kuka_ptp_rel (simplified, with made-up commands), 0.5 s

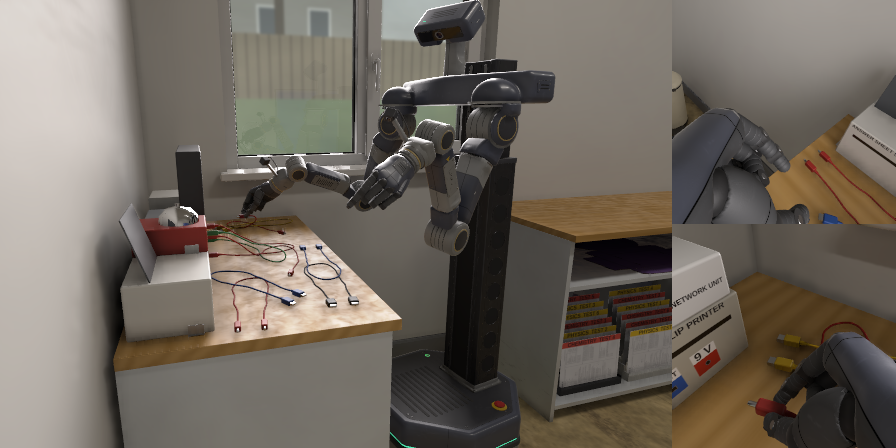R joints 65 31 -61 96 -6 -73 96, 557 -415 841, 60 10 -79, 16 -99 0, 0, tips 17 37 124, 16 59 126, 7 45 63, -10 43 56, -22 42 51. L joints -3 27 21 122 3 -92 47, 525 266 996, 56 -46 -68, -64 -77 -1, 19, tips 15 -23 124, 15 -71 125, 6 -43 74, -10 -40 66, -22 -39 59. Torso joints 520. Base. Camera 1008 1091 1175, -46 -86 -23, -88 47 0

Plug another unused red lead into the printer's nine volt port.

R: PTP_REL {A1 -27.09, A2 16.23, A3 8.96, A4 -30.52, A5 -6.38, A6 -11.35, A7 29.82}
R: GRIP(0.0)
R: SET_thumb({thumb_x -0.2, thumb_y -2.3, thumb_z 1.0})
R: SET_index({index_x 0.0, index_y 2.0, index_z 0.9})
L: PTP_REL {A1 0.00, A2 -0.12, A3 0.05, A4 0.23, A5 0.08, A6 -0.06, A7 -0.01}
L: GRIP(19.2)
